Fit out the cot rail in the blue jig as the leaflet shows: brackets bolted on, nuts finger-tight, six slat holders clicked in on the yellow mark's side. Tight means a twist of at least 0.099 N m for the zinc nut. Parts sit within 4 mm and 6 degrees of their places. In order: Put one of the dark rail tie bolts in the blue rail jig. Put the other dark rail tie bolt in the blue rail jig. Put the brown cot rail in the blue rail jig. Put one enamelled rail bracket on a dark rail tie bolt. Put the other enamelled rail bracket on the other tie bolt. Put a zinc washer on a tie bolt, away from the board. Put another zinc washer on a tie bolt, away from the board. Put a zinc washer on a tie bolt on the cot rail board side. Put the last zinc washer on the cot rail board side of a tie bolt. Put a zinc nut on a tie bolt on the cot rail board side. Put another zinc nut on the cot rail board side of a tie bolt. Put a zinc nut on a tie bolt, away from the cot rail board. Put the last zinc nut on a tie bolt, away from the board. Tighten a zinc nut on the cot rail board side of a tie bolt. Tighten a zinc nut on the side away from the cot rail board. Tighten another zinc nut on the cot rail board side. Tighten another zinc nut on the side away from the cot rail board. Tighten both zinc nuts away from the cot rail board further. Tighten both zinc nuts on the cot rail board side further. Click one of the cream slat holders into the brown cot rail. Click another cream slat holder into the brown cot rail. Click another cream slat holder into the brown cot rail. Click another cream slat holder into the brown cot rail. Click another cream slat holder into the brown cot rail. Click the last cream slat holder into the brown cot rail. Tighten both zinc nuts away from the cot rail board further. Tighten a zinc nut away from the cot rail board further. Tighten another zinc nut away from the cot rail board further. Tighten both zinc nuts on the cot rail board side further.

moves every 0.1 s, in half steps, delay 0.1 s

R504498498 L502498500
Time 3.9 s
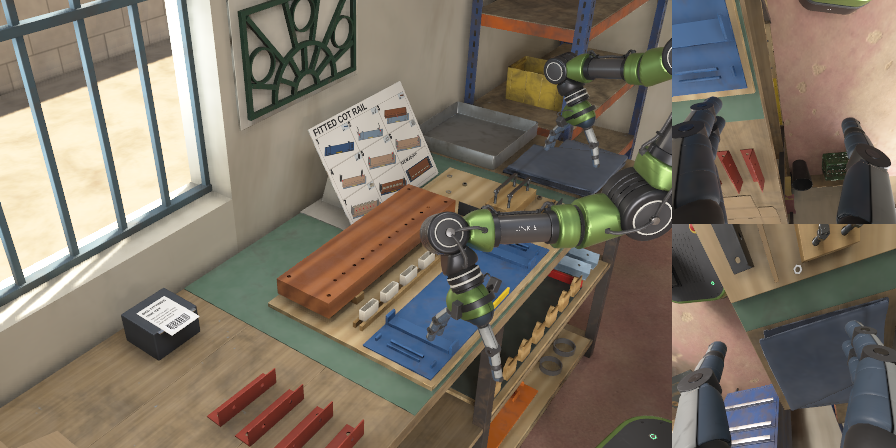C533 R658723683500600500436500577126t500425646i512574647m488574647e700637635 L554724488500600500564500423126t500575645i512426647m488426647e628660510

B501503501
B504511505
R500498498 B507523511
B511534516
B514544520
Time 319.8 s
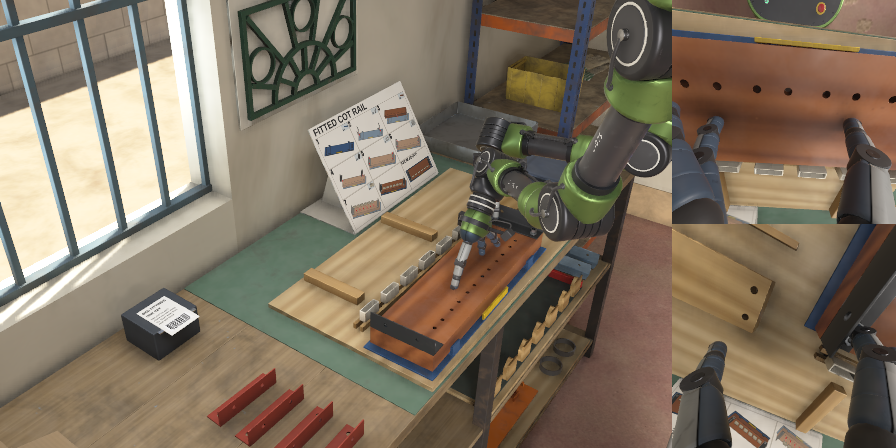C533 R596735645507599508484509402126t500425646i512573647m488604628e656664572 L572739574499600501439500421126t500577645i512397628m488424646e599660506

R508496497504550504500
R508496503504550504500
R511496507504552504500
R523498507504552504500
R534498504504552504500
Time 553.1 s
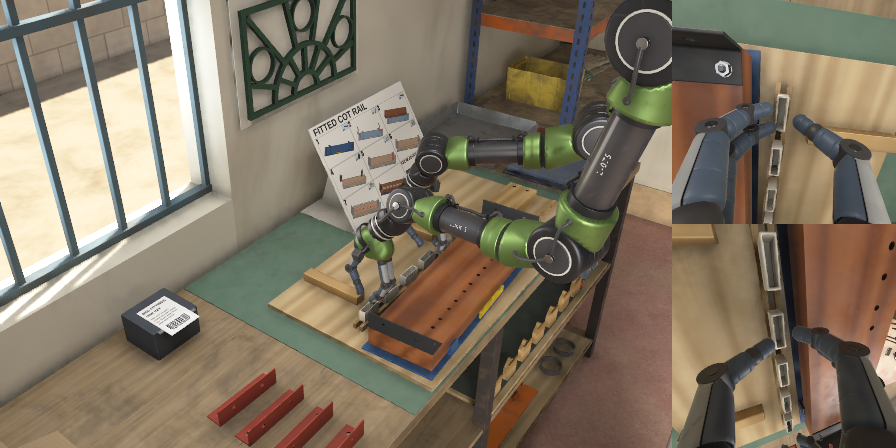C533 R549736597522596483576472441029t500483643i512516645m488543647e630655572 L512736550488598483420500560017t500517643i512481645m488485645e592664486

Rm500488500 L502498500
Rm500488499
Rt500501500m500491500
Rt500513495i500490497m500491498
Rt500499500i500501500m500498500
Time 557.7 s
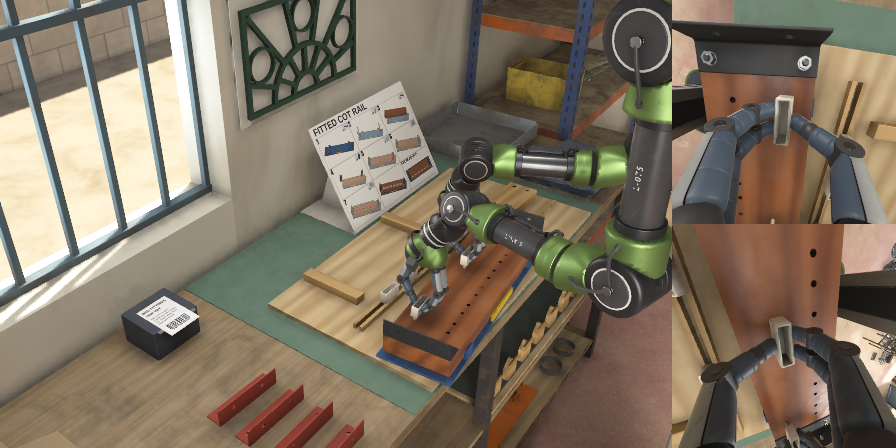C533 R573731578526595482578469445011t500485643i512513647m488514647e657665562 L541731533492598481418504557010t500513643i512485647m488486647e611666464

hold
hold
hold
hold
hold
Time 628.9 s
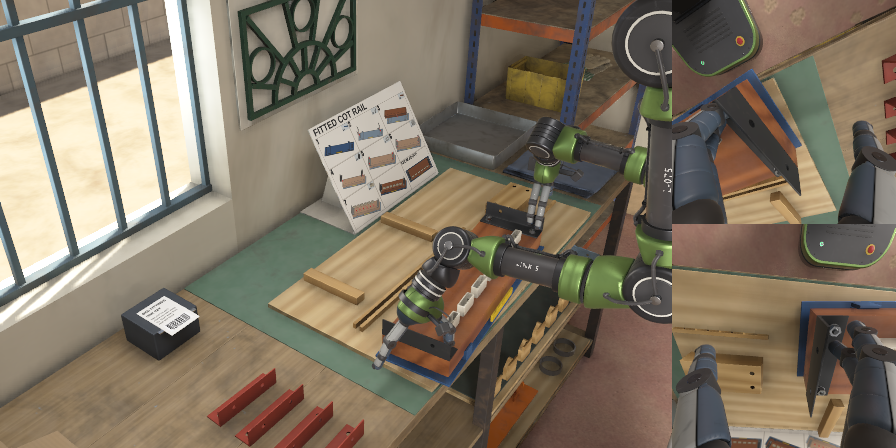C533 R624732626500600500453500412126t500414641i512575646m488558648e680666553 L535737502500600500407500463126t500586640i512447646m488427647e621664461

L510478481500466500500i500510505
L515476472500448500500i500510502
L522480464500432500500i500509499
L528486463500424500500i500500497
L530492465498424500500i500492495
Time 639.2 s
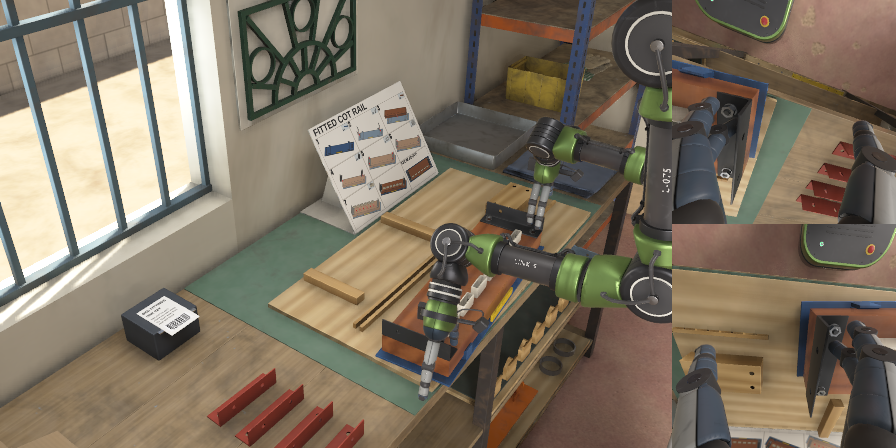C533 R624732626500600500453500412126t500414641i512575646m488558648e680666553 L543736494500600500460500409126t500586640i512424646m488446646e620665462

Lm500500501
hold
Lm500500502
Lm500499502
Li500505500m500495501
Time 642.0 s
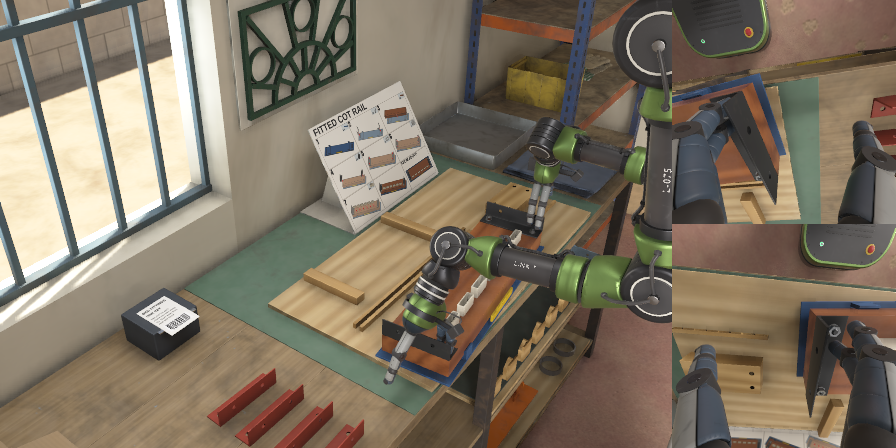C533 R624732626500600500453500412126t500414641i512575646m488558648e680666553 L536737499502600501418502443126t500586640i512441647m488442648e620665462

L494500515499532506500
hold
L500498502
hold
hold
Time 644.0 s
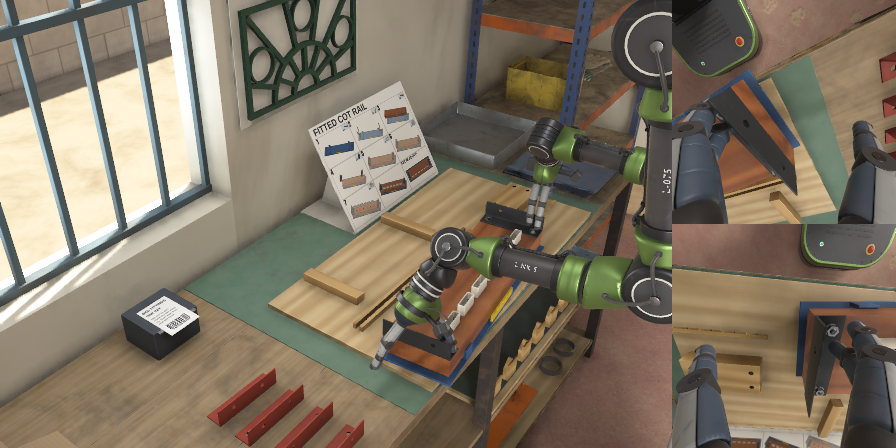C533 R624732626500600500453500412126t500414641i512575646m488558648e680666553 L534737502501600500407501464126t500586640i512420644m488443649e620664462

Li500506504m500492494
L500498496500496500500i500512507m500491494
L503488494500492500500i500511506m500491495
L508480487500476500500i500507503m500494498
L515474478500458500500m500500501
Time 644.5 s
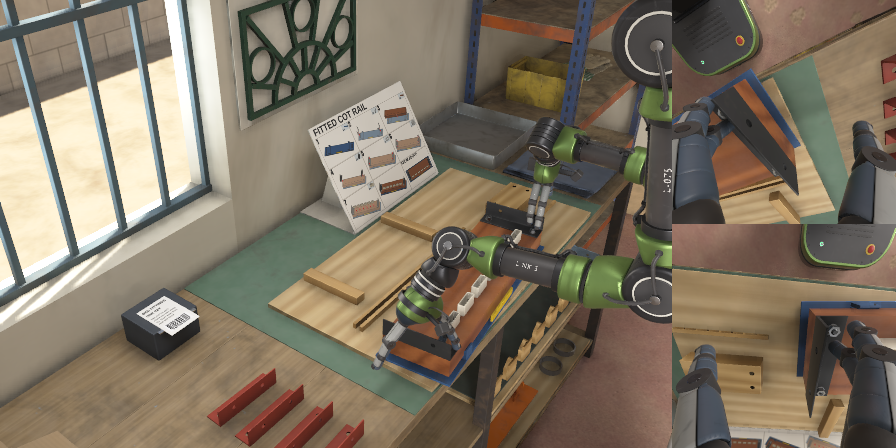C533 R624732626500600500453500412126t500414641i512575646m488558648e680666553 L534736502500600500408500461126t500586640i512421645m488437644e621664461

L519478470500438500500m500504503
L526484467500426500500m500506503
L530490467498424500500
L531494471498428500500
L527498479498444500500m500501501
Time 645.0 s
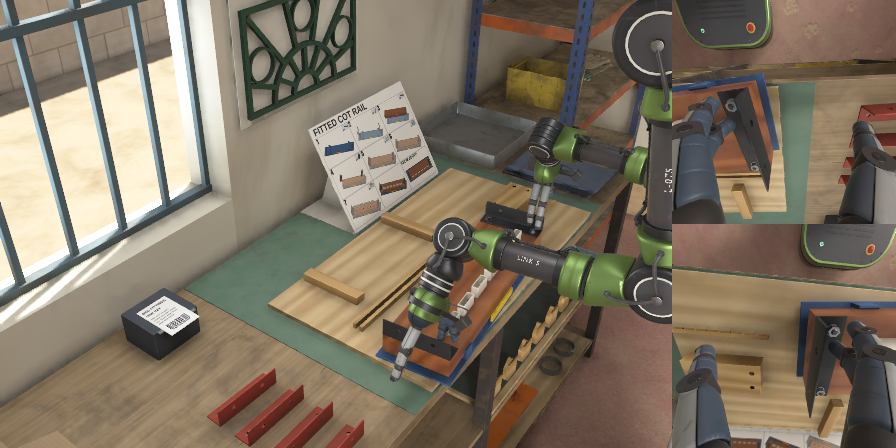C533 R624732626500600500453500412126t500414641i512575646m488558648e680666553 L538732497500600501432500427126t500586640i512424646m488440646e621664461

L515500488500466500500
hold
hold
hold
Lm500505500
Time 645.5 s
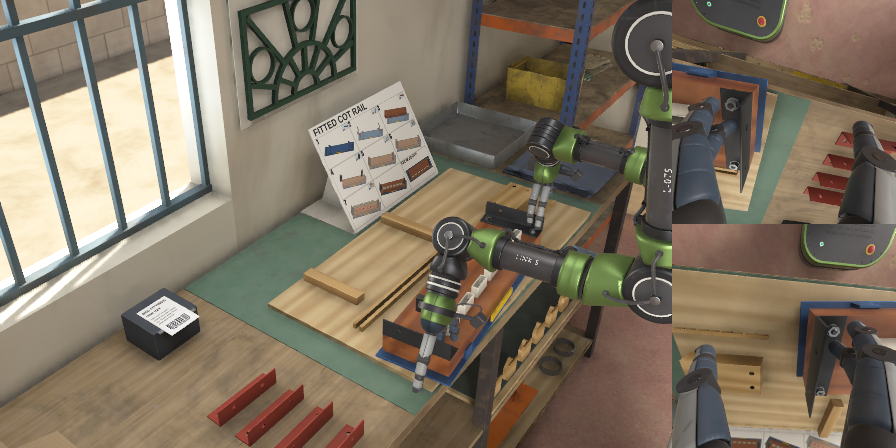C533 R624732626500600500453500412126t500414641i512575646m488558648e680666553 L541732494500600500453500412126t500586640i512424646m488441647e621664461

hold
hold
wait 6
L506508497500490500500
L513518495500482500500
L512526497500482500500
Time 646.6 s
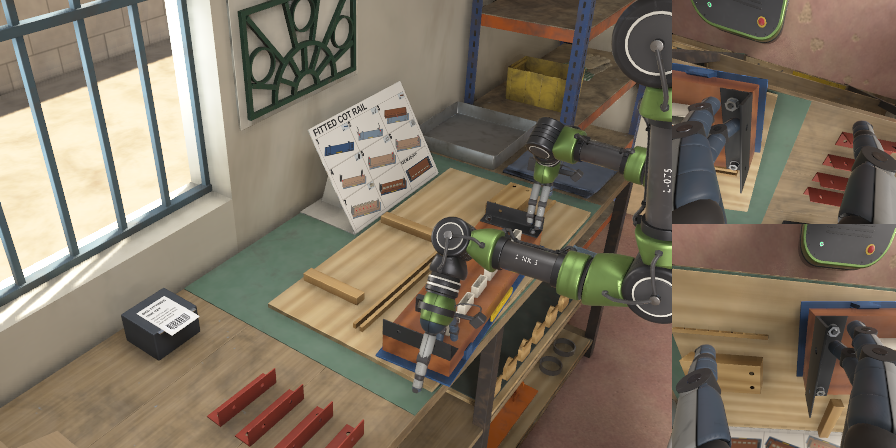C533 R624732626500600500453500412126t500414641i512575646m488558648e680666553 L542733494500600500453500412126t500586640i512424646m488445647e620664462

L508528497500488500500
L504522498
hold
hold
Lm500501501
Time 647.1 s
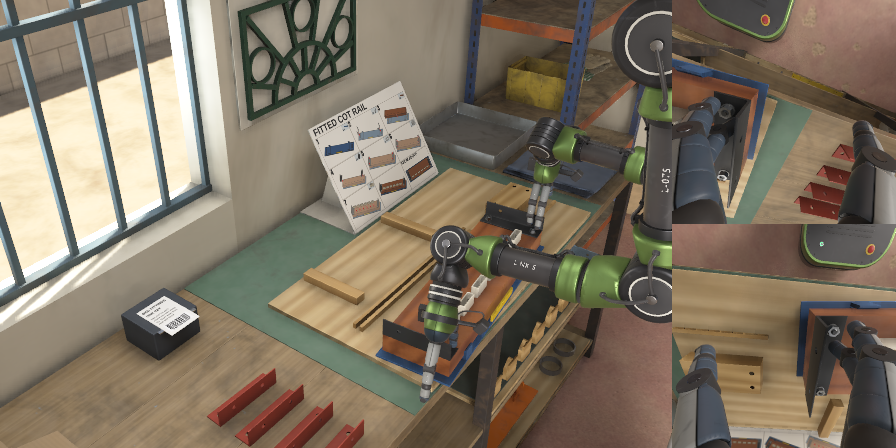C533 R624732626500600500453500412126t500414641i512575646m488558648e680666553 L543737494500600500461500408126t500586640i512424646m488445646e620665462

L502502498
Lm500502501
Li500506501m500496502
Li500508501m500498502
Li500508501m500500503
Li500510501m500498502
Li500513502m500495501
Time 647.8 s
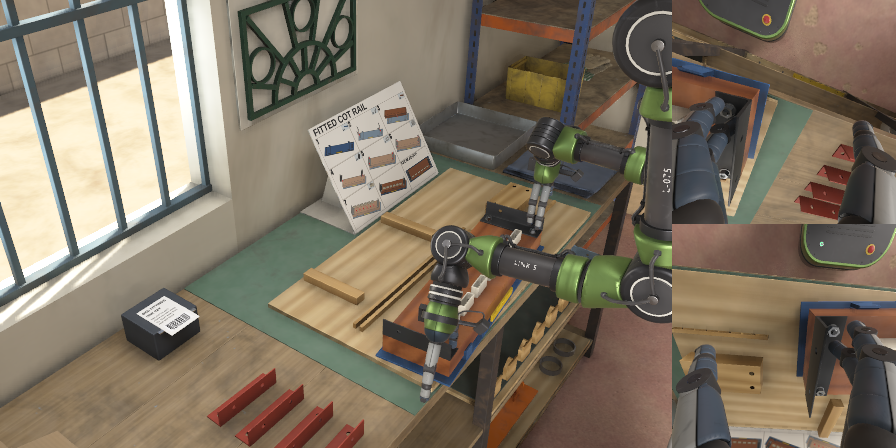C533 R624732626500600500453500412126t500414641i512575646m488558648e680666553 L543737494500600501461501408126t500586640i512429646m488446648e620665462

Li500516503m500491500
Li500519503m500485498
Li500523503m500481495
Li500526503m500475492
Li500526502m500474491
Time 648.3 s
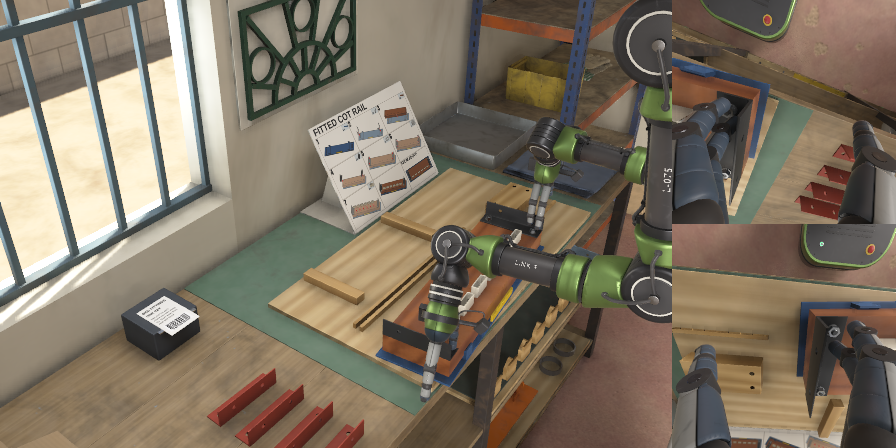C533 R624732626500600500453500412126t500414641i512575646m488558648e680666553 L543737494501600502461502408126t500586640i512438647m488443650e620665462

hold
hold
L491506505496520504500
L481506510496542504500
L474506517496558504500
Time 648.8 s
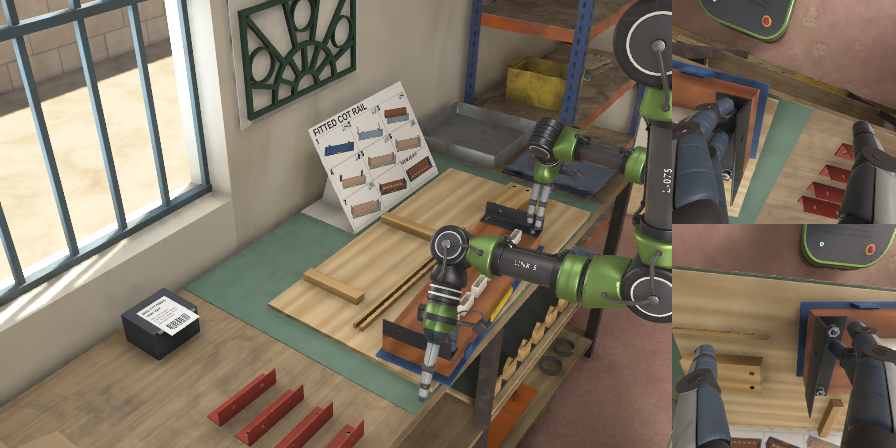C533 R624732626500600500453500412126t500414641i512575646m488558648e680666553 L542737494501600502456502410126t500586640i512438647m488443650e620665462

L473506521496562502500
L475506523496564502500m500482495
L477508526498564504500m500477493
L479508528498564504500m500474492
L483506528498562504500i500526502m500474492
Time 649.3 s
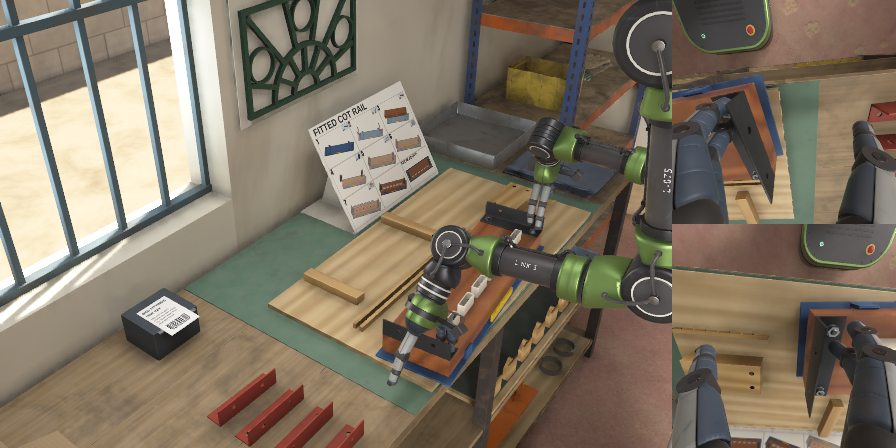C533 R624732626500600500453500412126t500414641i512575646m488558648e680666553 L537737499502600501421502438126t500586640i512437647m488444650e620665462

L488504521498548504500
L492500513497532506500m500475490
Li500516501m500502502
L496498502
hold
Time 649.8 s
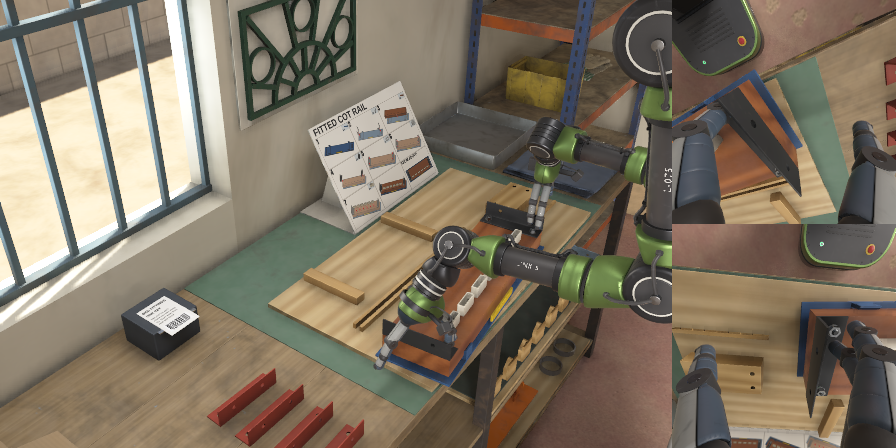C533 R624732626500600500453500412126t500414641i512575646m488558648e680666553 L535737503501600500408501462126t500586640i512449648m488420643e620664461

Li500515500
hold
hold
L499492494500494502500
L499484488500486502500
L504476478500468500500
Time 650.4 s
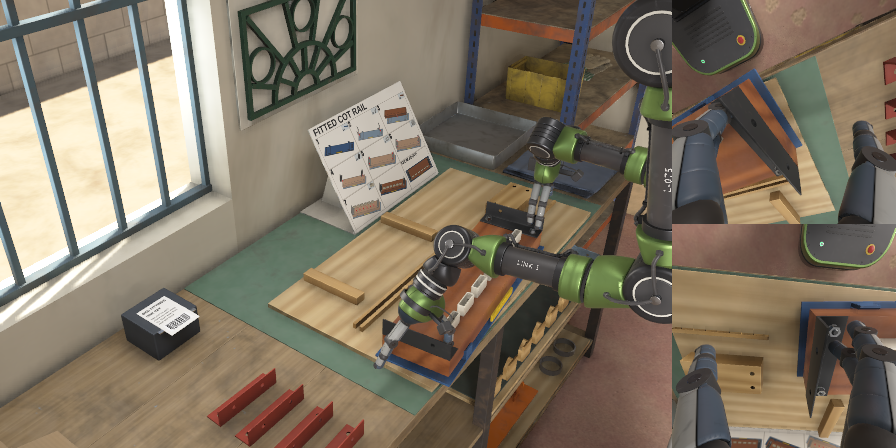C533 R624732626500600500453500412126t500414641i512575646m488558648e680666553 L535736503500600500408500460126t500586640i512450649m488427647e620664461

L512474469500450500500
L520480462500432500500
L529486461498424500500
L530492463498424500500
L530494469498434500500
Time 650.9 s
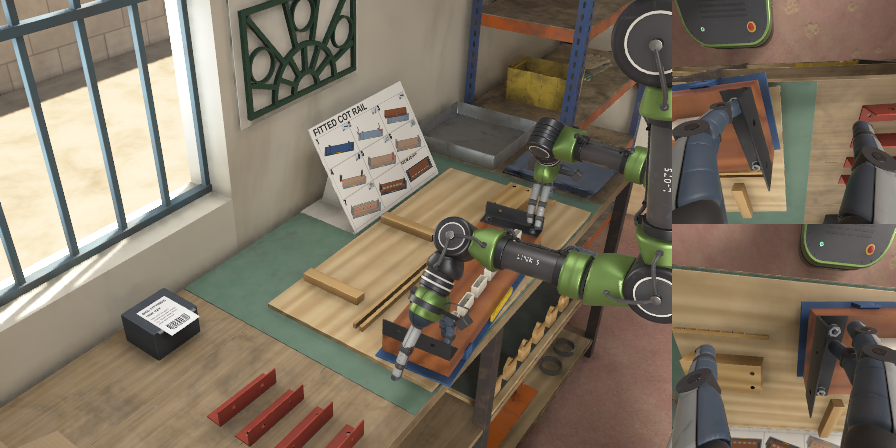C533 R624732626500600500453500412126t500414641i512575646m488558648e680666553 L539732497500600501432500426126t500586640i512452649m488427647e621664461

L521496478498454500500
L512498487
hold
hold
hold
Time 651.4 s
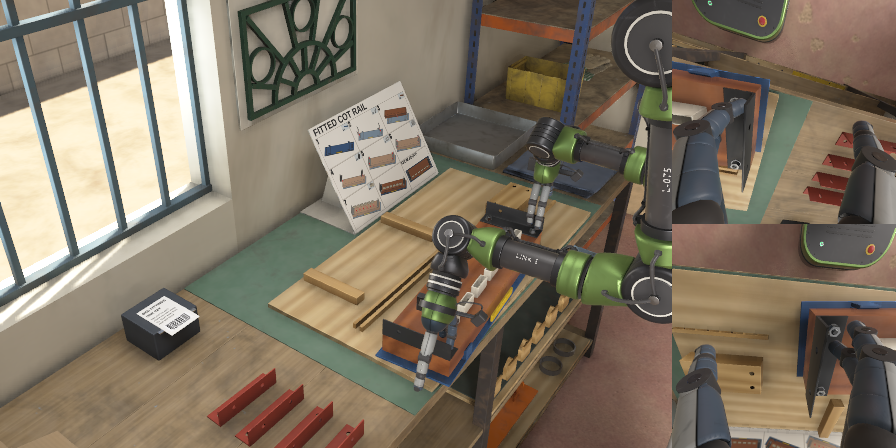C533 R624732626500600500453500412126t500414641i512575646m488558648e680666553 L542732495500600500454500411126t500586640i512453649m488427647e620664461

Li500487500m500505500
Li500489500
Li500488500m500505500
Li500489499m500506500
Li500489499m500507500
Li500489499m500508500
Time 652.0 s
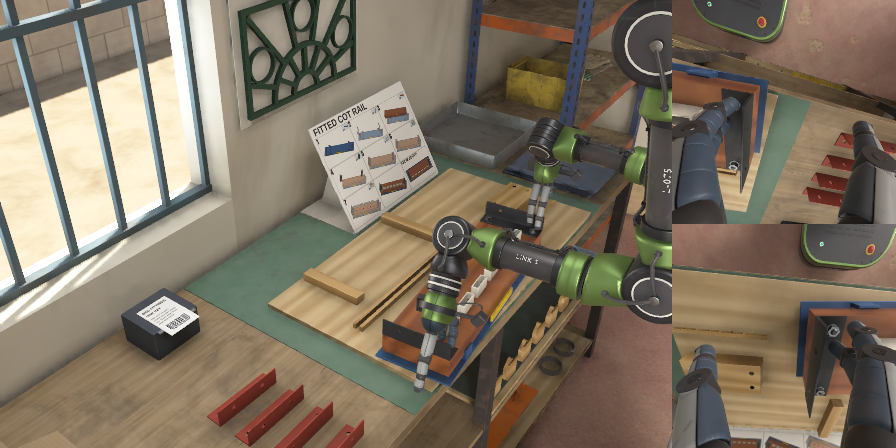C533 R624732626500600500453500412126t500414641i512575646m488558648e680666553 L542732494500600500453500411126t500586640i512441649m488434647e620664461

Li500490498m500508499
Li500491497m500507499
Li500494498
hold
hold
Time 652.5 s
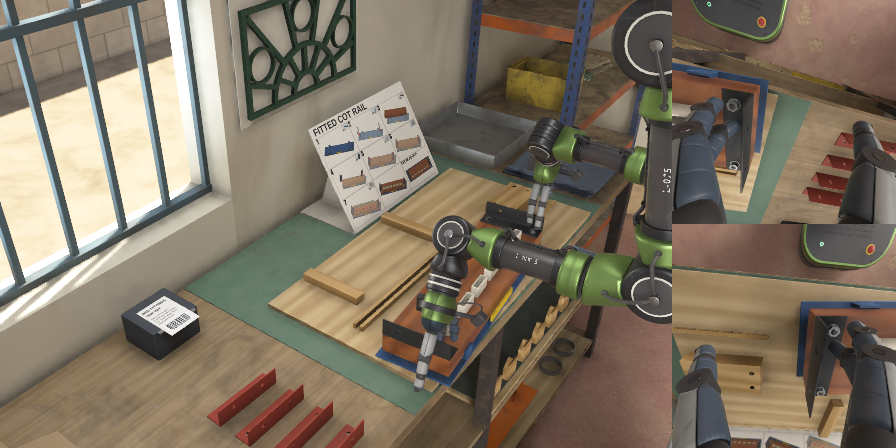C533 R624732626500600500453500412126t500414641i512575646m488558648e680666553 L542732494500600500453500412126t500586640i512426646m488446647e620664461

L506504497500488500500
L513510493500478500500
L517514492502468500500
L519518492502468500500
L515522494500474500500
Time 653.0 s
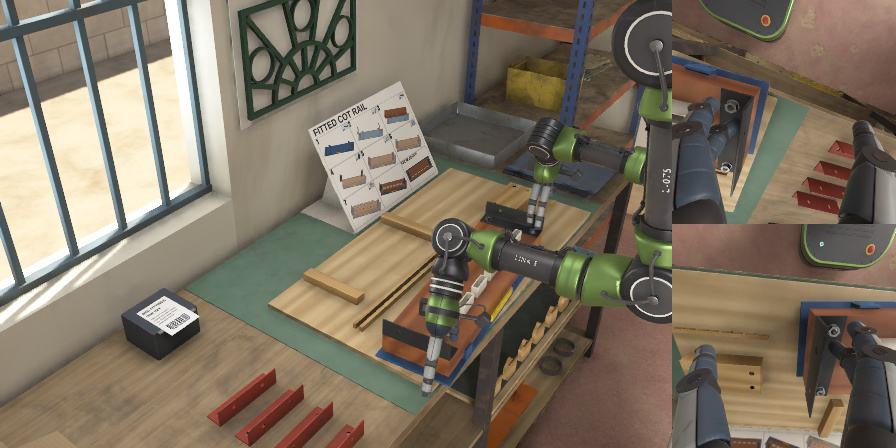C533 R624732626500600500453500412126t500414641i512575646m488558648e680666553 L544734494500600500465500406126t500586640i512424646m488446647e620665462

L511524495500484500500
L506518497
hold
L502504498
Lm500501501
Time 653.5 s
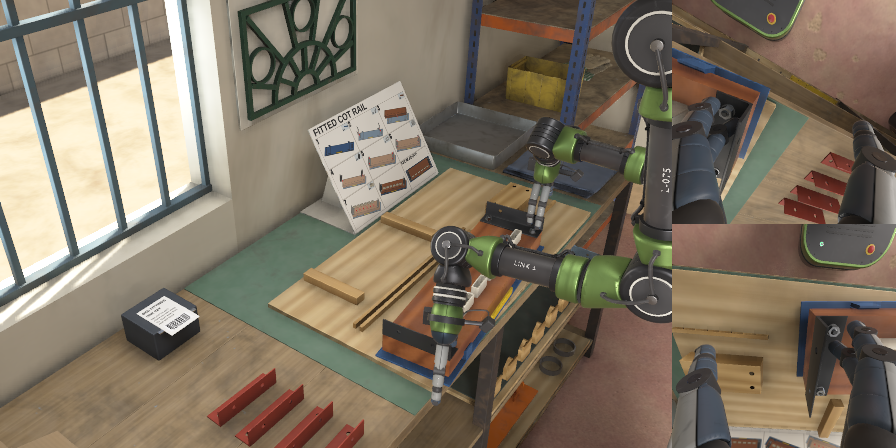C533 R624732626500600500453500412126t500414641i512575646m488558648e680666553 L545737493500600501474501403126t500586640i512424646m488445646e620665462

Lm500501502
hold
Li500506501m500495502
Li500508501
Li500508501m500494501
Li500510501m500492500
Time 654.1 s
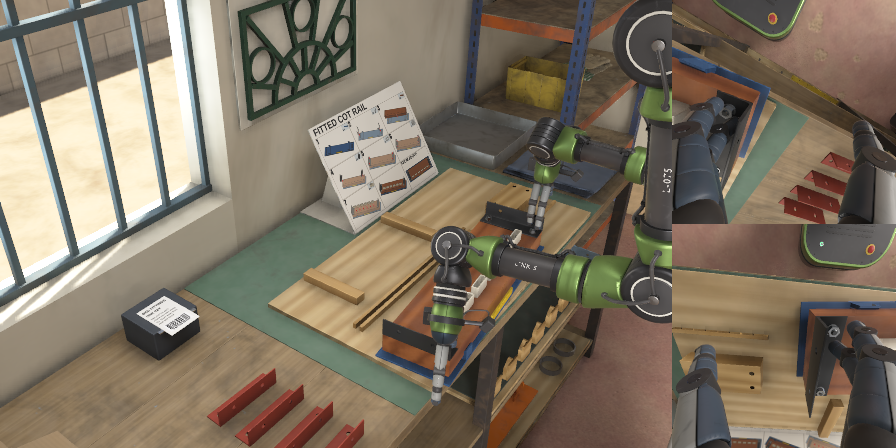C533 R624732626500600500453500412126t500414641i512575646m488558648e680666553 L545737493500600502474501403126t500586640i512429646m488444648e620665462

Li500513502m500489499
Li500517503m500486498
Li500521503m500483496
Li500525503m500480494
Li500526504m500478493
Li500526503m500475491
Li500526503
Lm500475491
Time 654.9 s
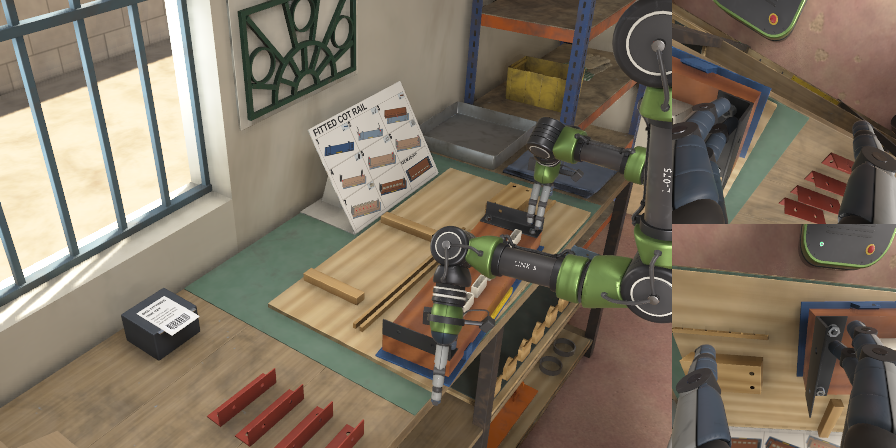C533 R624732626500600500453500412126t500414641i512575646m488558648e680666553 L545737493500600502474502403126t500586640i512435646m488440649e620665462

Lm500475490
Li500514501m500492498
L498506498496504500500i500513501m500505504
L488506501496524502500m500510506
L475506507496548502500m500511505
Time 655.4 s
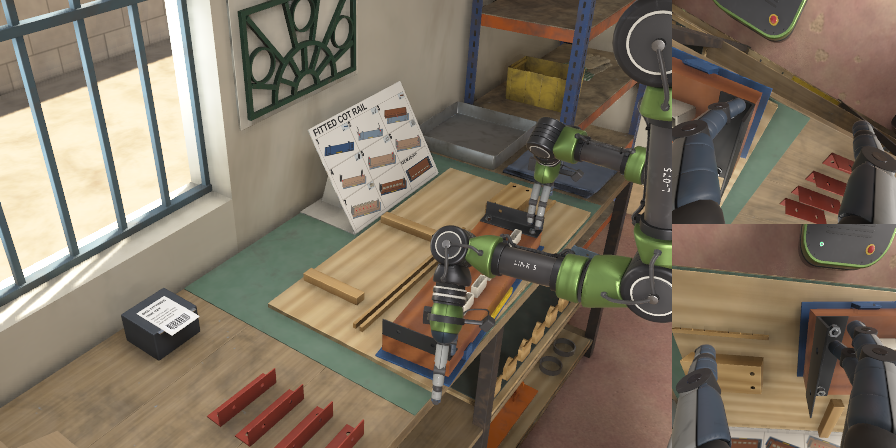C533 R624732626500600500453500412126t500414641i512575646m488558648e680666553 L545737494501600502473502404126t500586640i512450648m488415641e620665462

L466506512498566502500m500507503
L464506518498574502500
L466506520498576504500
L469506525497576506500
L473506529497576506500
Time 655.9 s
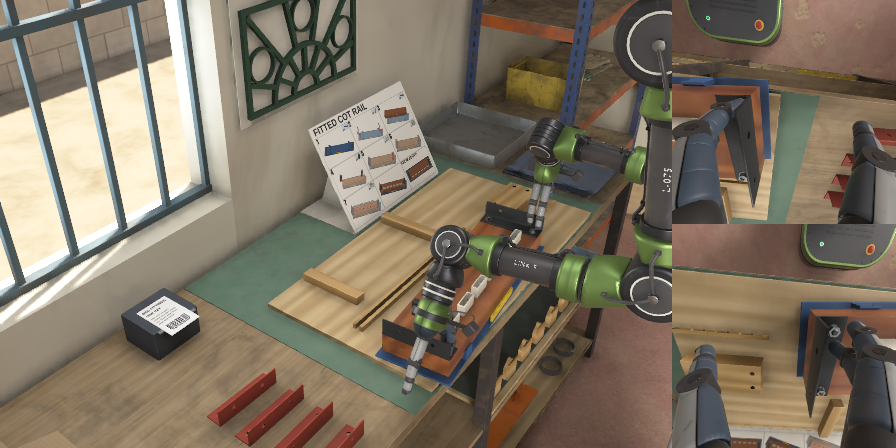C533 R624732626500600500453500412126t500414641i512575646m488558648e680666553 L539737497502600502436503424126t500586640i512452648m488426646e620665462

L474504531497574506500
L479502524500556504500
L486500515500536504500
L491498505
hold
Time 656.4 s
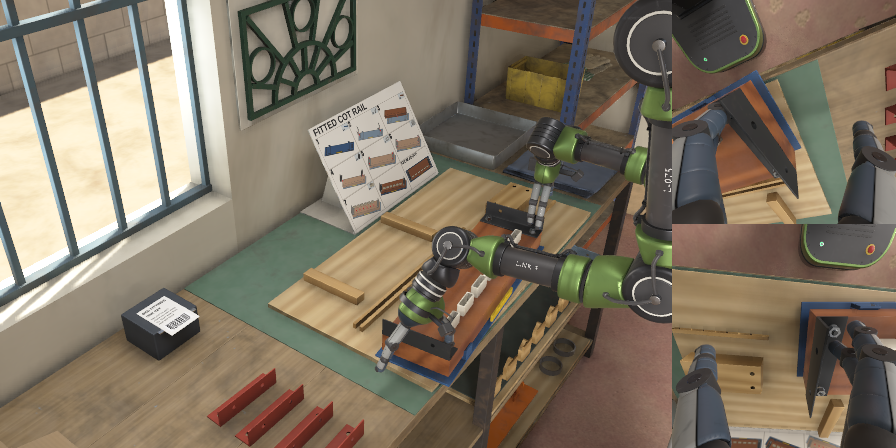C533 R624732626500600500453500412126t500414641i512575646m488558648e680666553 L535737502502600501408502460126t500586640i512449648m488426646e620665462

hold
hold
L499492494500496504500
L501484490500486502500
L506476481500468502500
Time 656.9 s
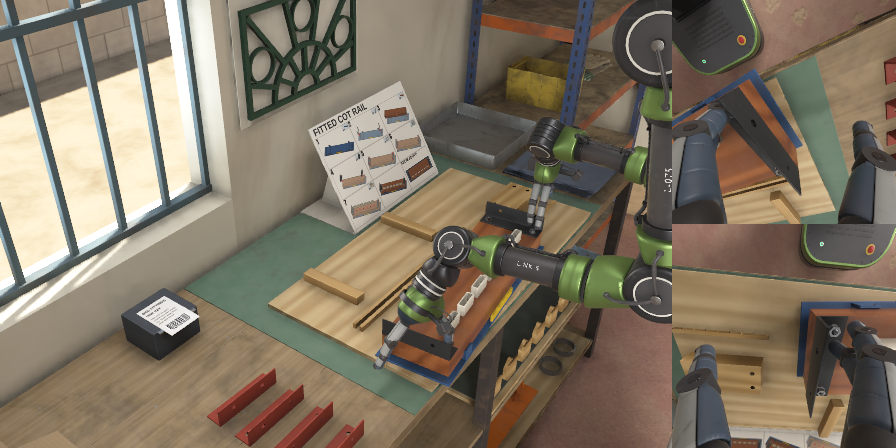C533 R624732626500600500453500412126t500414641i512575646m488558648e680666553 L535736503501600500408501461126t500586640i512449649m488426646e621664461

L511474471500450500500
L520480464498434500500
L527486461498424500500
L530490465498426500500
L529494471498432500500
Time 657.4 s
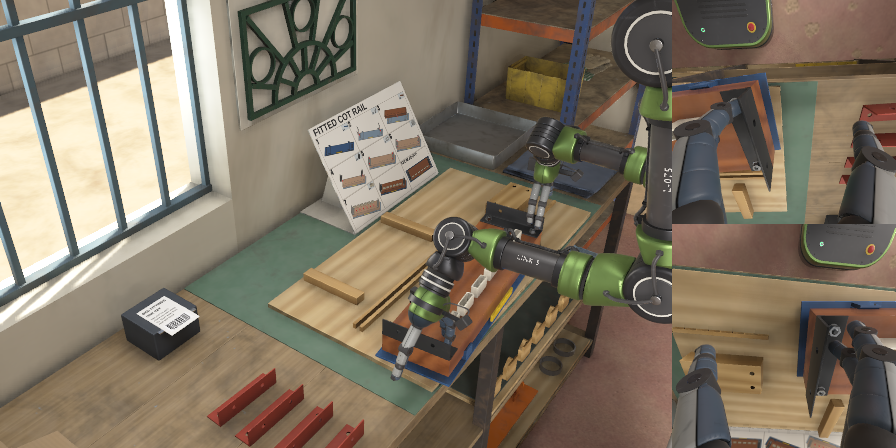C533 R624732626500600500453500412126t500414641i512575646m488558648e680666553 L539733497500600501432500427126t500586640i512451649m488426646e621664461

L520498480498454500500
hold
hold
hold
hold
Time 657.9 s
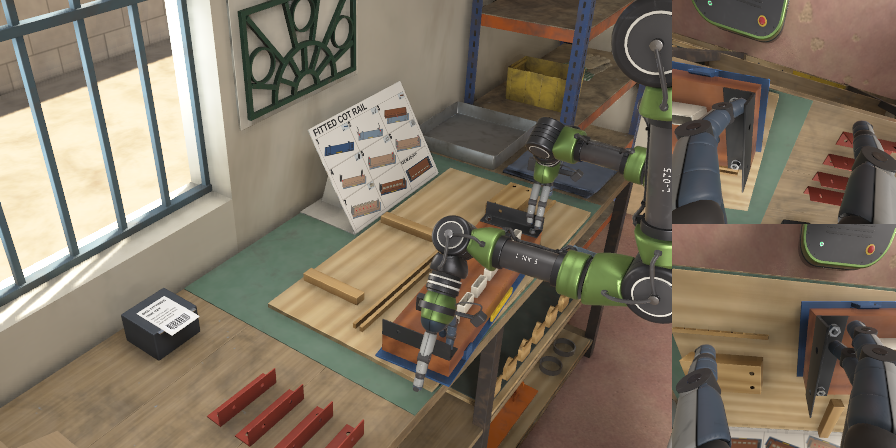C533 R624732626500600500453500412126t500414641i512575646m488558648e680666553 L542732495500600500453500412126t500586640i512453649m488426646e620664461

Li500495502m500507501
hold
Li500494501m500507500
Li500489499m500507500
L502498498i500485498m500508500
Li500484497m500509500
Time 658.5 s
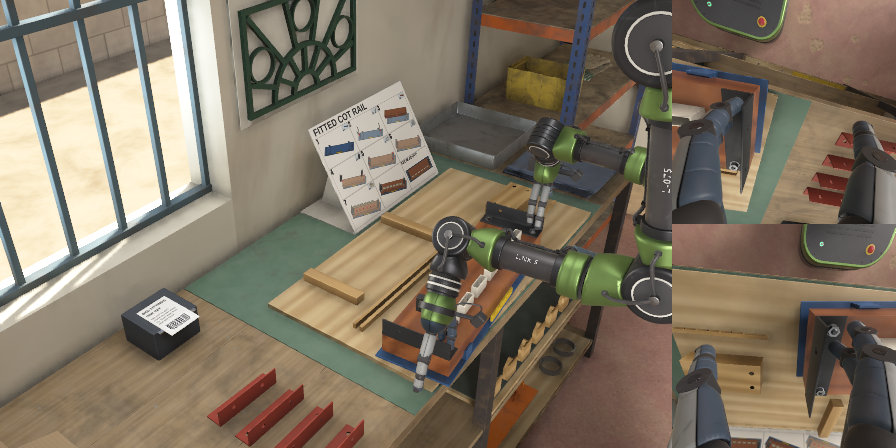C533 R624732626500600500453500412126t500414641i512575646m488558648e680666553 L542732494500600500453500412126t500586640i512446651m488435647e620664461

Li500486496m500508499
Li500489496
Li500492498
Lm500501500
hold
